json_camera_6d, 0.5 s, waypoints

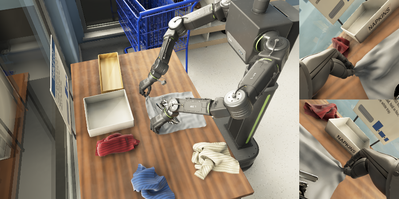R -24 -27 1456, 2 68 73, -95 23 -19, 0, tips 12 31 104, 18 43 105, 3 43 105, -11 39 102, -23 40 92. L 36 152 1287, 2 68 74, 98 -16 12, 0, tips 12 -30 105, 18 -42 105, 4 -43 105, -10 -38 102, -24 -40 92. Base. Camera 1906, -3 -67 -74
{"right": {"position": [-0.024, -0.027, 1.456], "rotation": [0.297, 0.694, -0.656, -0.955, 0.232, -0.186], "gripper": 0.000, "thumb": [0.012, 0.031, 0.104], "index": [0.018, 0.043, 0.105], "middle": [0.003, 0.043, 0.105], "ring": [-0.011, 0.039, 0.102], "little": [-0.023, 0.040, 0.092]}, "left": {"position": [0.036, 0.152, 1.287], "rotation": [-0.196, -0.719, 0.667, 0.980, -0.158, 0.118], "gripper": 0.000, "thumb": [0.012, -0.030, 0.105], "index": [0.018, -0.042, 0.105], "middle": [0.004, -0.043, 0.105], "ring": [-0.010, -0.038, 0.102], "little": [-0.024, -0.040, 0.092]}, "base": [0.000, 0.000, 0.000]}

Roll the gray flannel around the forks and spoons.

{"right": {"position": [-0.007, -0.037, 1.451], "rotation": [0.297, 0.694, -0.656, -0.955, 0.232, -0.186], "gripper": 0.000, "thumb": [0.013, 0.032, 0.104], "index": [0.017, 0.042, 0.105], "middle": [0.003, 0.044, 0.106], "ring": [-0.011, 0.039, 0.102], "little": [-0.023, 0.040, 0.092]}, "left": {"position": [0.053, 0.141, 1.281], "rotation": [-0.196, -0.719, 0.667, 0.980, -0.158, 0.118], "gripper": 0.000, "thumb": [0.013, -0.033, 0.104], "index": [0.017, -0.039, 0.105], "middle": [0.004, -0.042, 0.105], "ring": [-0.010, -0.038, 0.102], "little": [-0.024, -0.040, 0.092]}, "base": [0.000, 0.000, 0.000]}
